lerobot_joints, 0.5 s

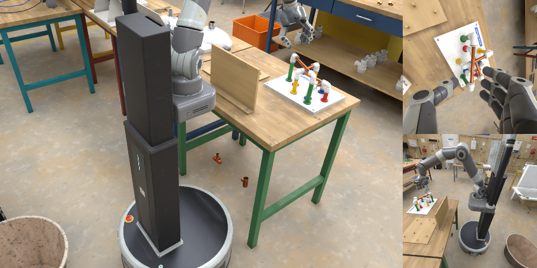R joints -33 27 -36 95 -4 50 9, 702 17 295, 33 -14 -93, 85 -38 36, 49, tips 0 -38 176, 30 36 179, 0 35 178, -30 35 178. Torso joints 783. Base. Camera -563 -973 936, 46 64 -62, 82 -58 2
{"j1.pos": -33.0, "j2.pos": 27.2, "j3.pos": -35.6, "j4.pos": 95.3, "j5.pos": -4.1, "j6.pos": 50.2, "j7.pos": 8.5, "grip.pos": 32, "thumb_x.pos": 0.0, "thumb_y.pos": -37.5, "thumb_z.pos": 176.3, "index_x.pos": 30.3, "index_y.pos": 35.7, "index_z.pos": 178.7, "middle_x.pos": 0.0, "middle_y.pos": 35.0, "middle_z.pos": 178.4, "ring_x.pos": -30.3, "ring_y.pos": 35.2, "ring_z.pos": 178.2, "t1.pos": 782.7, "forward.pos": 0.0, "left.pos": 0.0, "turn_left.pos": 0.0}

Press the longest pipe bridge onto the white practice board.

{"done": true}
